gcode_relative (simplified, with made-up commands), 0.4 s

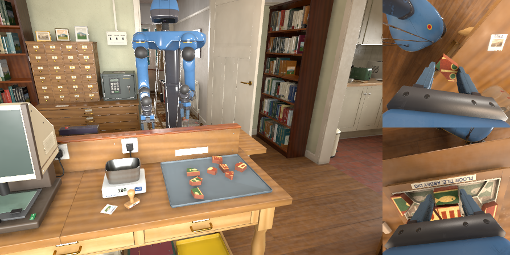R 528 42 44, 0 0 -100, -53 84 0, 65. L 272 245 97, 0 0 -100, 55 84 0, 53. Base. Camera 1969 801 642, -90 -27 -34, -28 96 0

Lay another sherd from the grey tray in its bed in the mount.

T1 G91 G1 X-33.1 Y-37.8 Z40.2 A0.1 B0.0 C2.0 S64.9
T2 G91 G1 X35.5 Y-26.7 Z-0.5 A0.1 B-1.6 C-1.9 S43.7
